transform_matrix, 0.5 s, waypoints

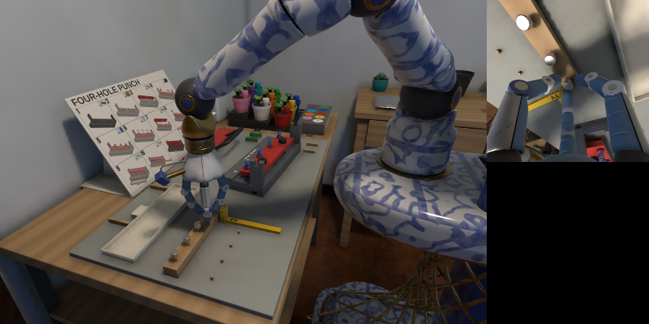R 484 258 58, -1 0 -100, 49 -87 0, 23, tips 0 -19 147, 17 10 147, -17 10 147. Base. Camera 209 743 453, 32 -83 -45, -94 -34 -3
matrix: 0.872 0.490 -0.005 0.484 0.490 -0.872 -0.002 0.258 -0.006 -0.001 -1.000 0.058; gripper: 0.023; thumb: 0.000 -0.019 0.147; index: 0.017 0.010 0.147; middle: -0.017 0.010 0.147
base: 0.000 0.000 0.000

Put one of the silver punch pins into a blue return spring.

gripper: 0.000; thumb: 0.000 -0.011 0.147; index: 0.008 0.005 0.147; middle: -0.009 0.005 0.147
